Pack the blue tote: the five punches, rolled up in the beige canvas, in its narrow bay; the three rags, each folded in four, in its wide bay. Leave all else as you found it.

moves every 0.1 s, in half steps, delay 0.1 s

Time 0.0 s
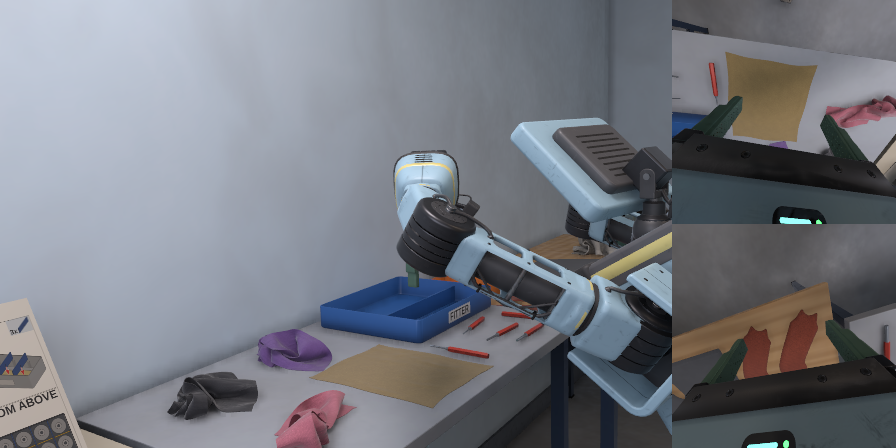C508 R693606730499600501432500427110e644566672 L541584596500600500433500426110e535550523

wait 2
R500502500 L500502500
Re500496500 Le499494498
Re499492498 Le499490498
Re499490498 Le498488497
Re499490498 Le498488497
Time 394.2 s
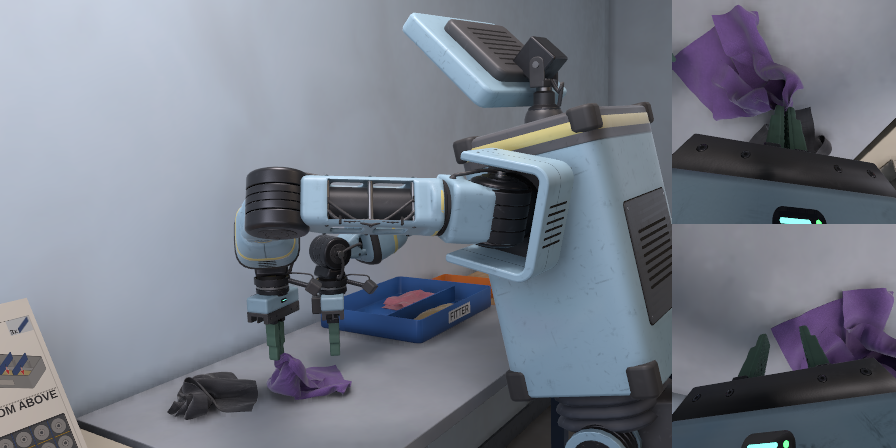C508 R492628630500600500502500400043e560556662 L464617588500600499452500412003e476534518

R498524497498468501500
R500524500498480501500
R502524499
R500524500
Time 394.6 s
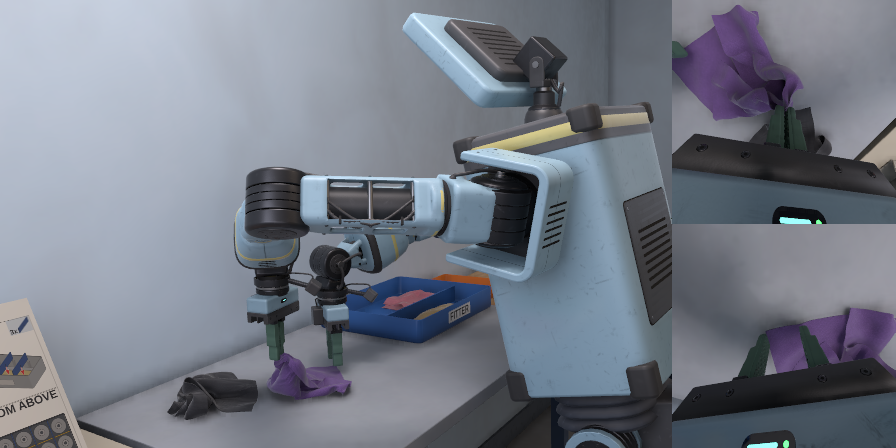C508 R491634629500600499521499402043e560559660 L464617588500600499452500412003e476534518

R500524500
R500516500
hold
hold
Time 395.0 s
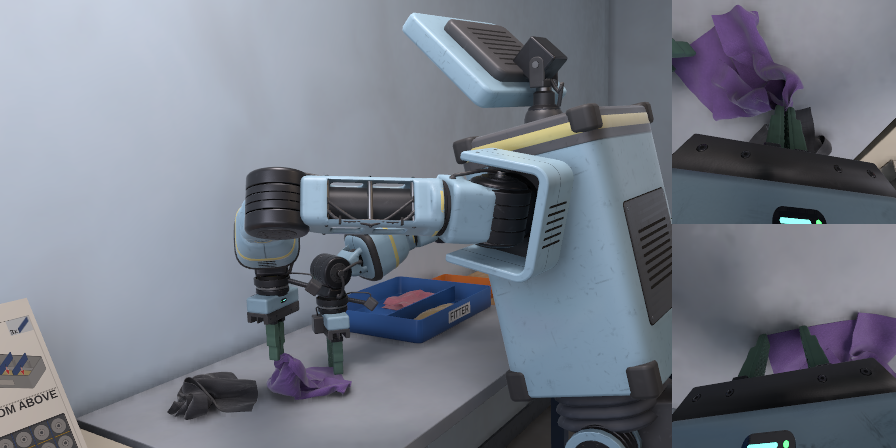C508 R491638629500600499521499402043e560562659 L464617588500600499452500412003e476534518

hold
R500502500
R500504500
R500506500
R500506500
R500508500
R500506500
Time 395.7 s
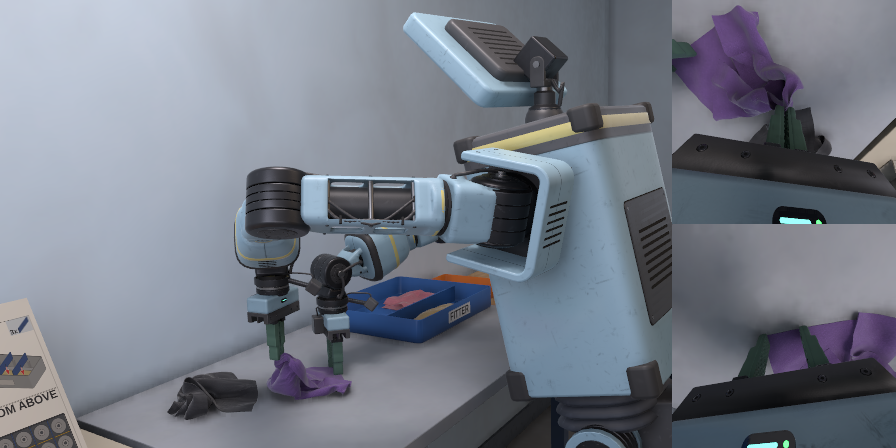C508 R491638629500600500521500402043e560562659 L464617588500600499452500412003e476534518

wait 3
R500506497500500500490
R502506493
R503506490500500500490
R503504490
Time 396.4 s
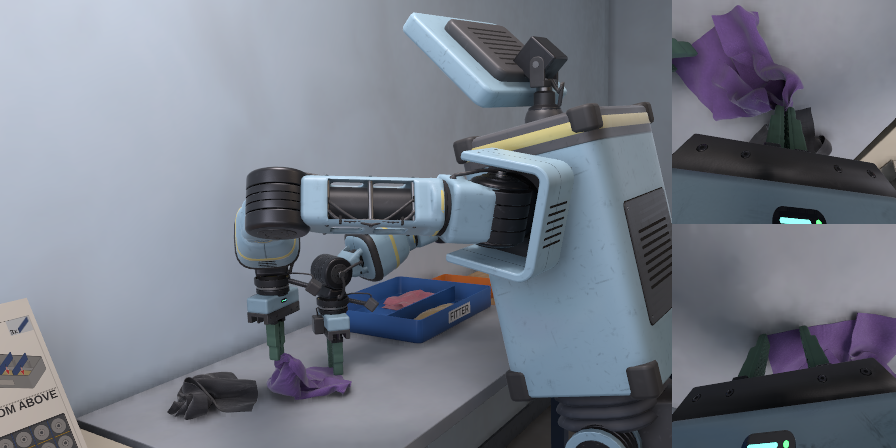C508 R492638629499600500521500402043e560562659 L464617588500600499452499412003e476534518

R504504489
R504506492499500498490
R502506493499500498490
R502506496500500500490
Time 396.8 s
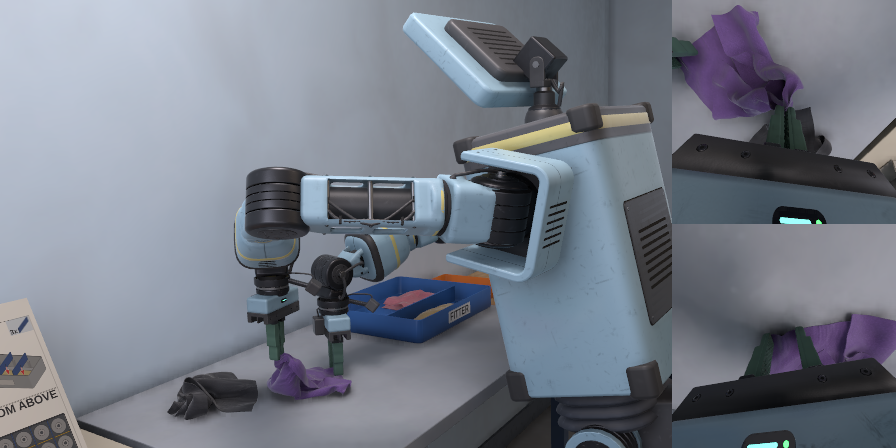C508 R492638627499600499520500402025e559562658 L464617588500600499452500412003e476534518

R500506497500500500490
R502506499500500500490
R502506499502500499493
R502506499500500497494
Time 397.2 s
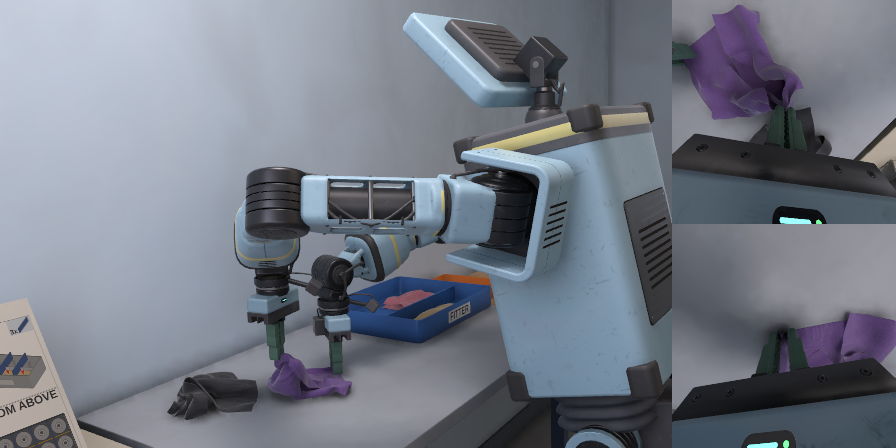C508 R492638626499600500521500402006e559562658 L464617588500600499452500412003e476534518

R502506499499500498495
hold
hold
hold
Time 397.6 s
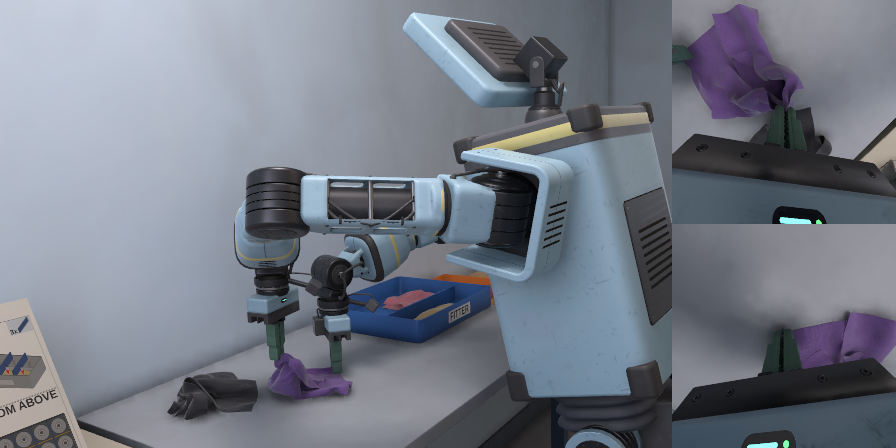C508 R492638626500600500520500402002e559562658 L464617588500600499452500412003e476534518

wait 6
R507484502500506500500 L500482500501498502500
R511462504502512499500 L502462499501496502500
R512448506502512499500 L502454499500496500500
R517448502499512498500 L503458498500496500500
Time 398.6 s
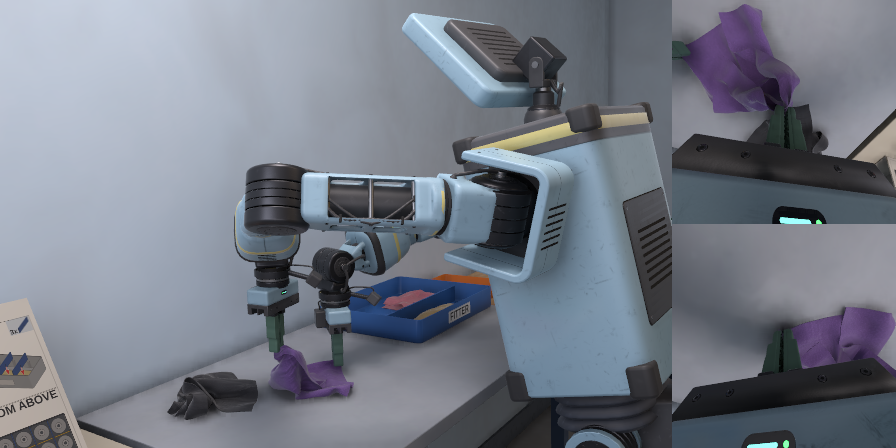C508 R493632627500600500515500401002e560560661 L464612588499600500454500411003e476533516

R517448502500514500500 L502460496500496500500
R518446501502514499500 L503460498500496500500
R522446495499516498500 L505464496500496500500
R524446491499518498500 L505464496e504482492
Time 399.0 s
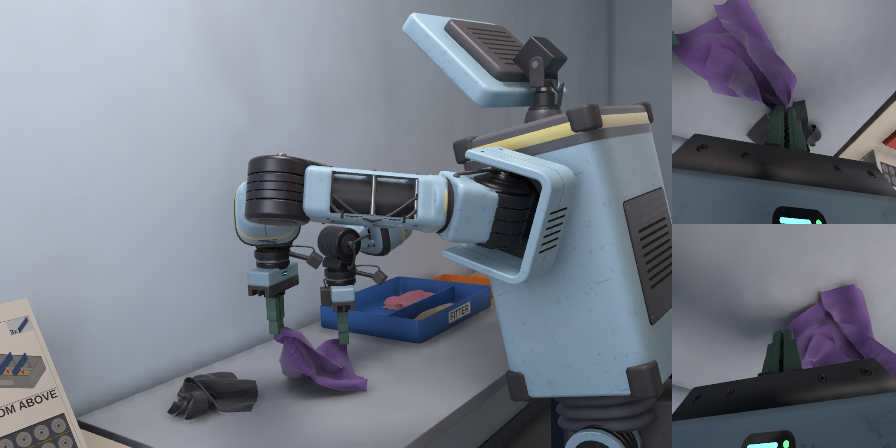C508 R497621627500600500505500400002e561553666 L465603587499600500457500410003e477529514

R529444488500518500500 L508464497500498500500e505478493
R535444483502518499500 L509464495499498498500
R540444479500518500500 L508466497500498500500
R545444473499518498500 L510468497500498500500
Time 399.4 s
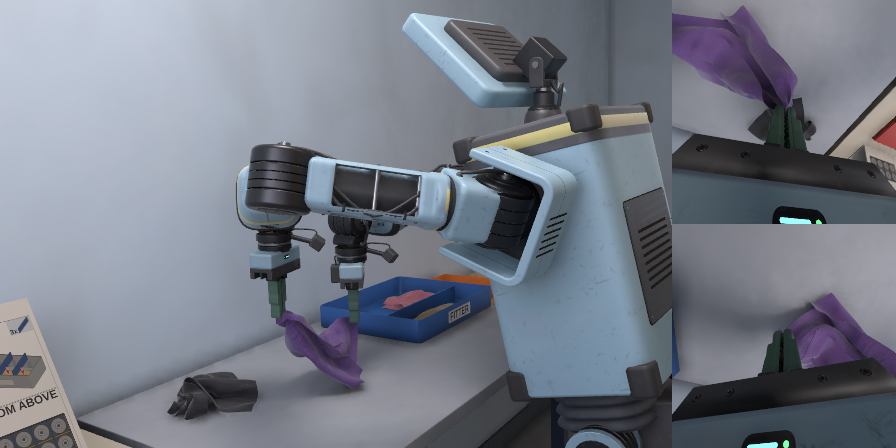C508 R504608624500600500491500400002e563546671 L467595586499600500458500409003e478525512

R549442469499518498500 L512468496500498500500
R553440464500516500500 L512468496500498500500
R556440461502516499500 L513470494499498498500
R561440457499518498500 L515470496500496500500
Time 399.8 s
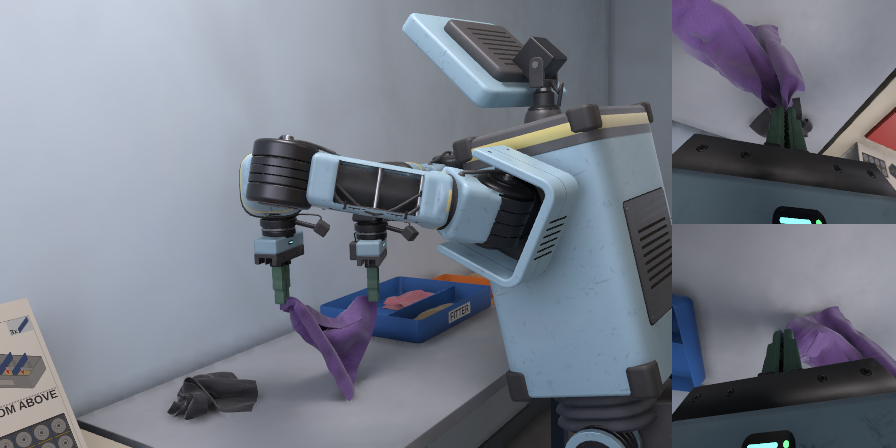C508 R515596617499600500479500402002e565539675 L469588585499600500460500408003e479523510

R564440455499518498500 L515472496
R561442455500516500500 L515474496500498500500
R539464469502510499500 L510484497
R513490490
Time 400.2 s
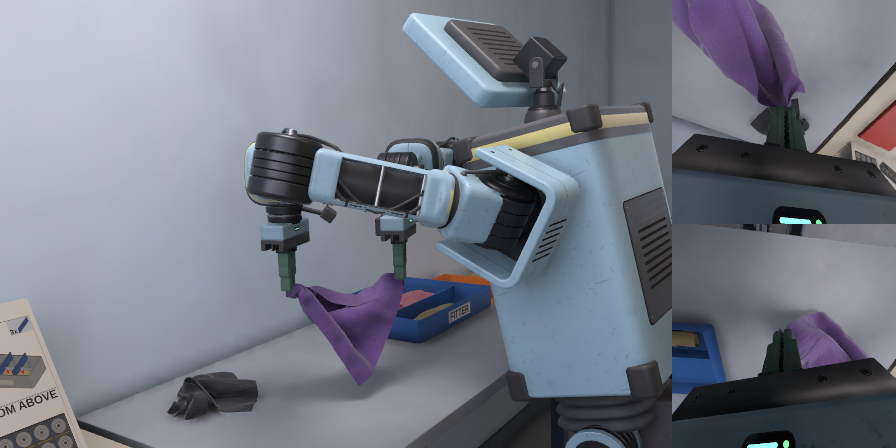C508 R528583607499600500467500406002e566531674 L472582584499600500462500408003e480520508

R500500500499502498500
hold
hold
hold
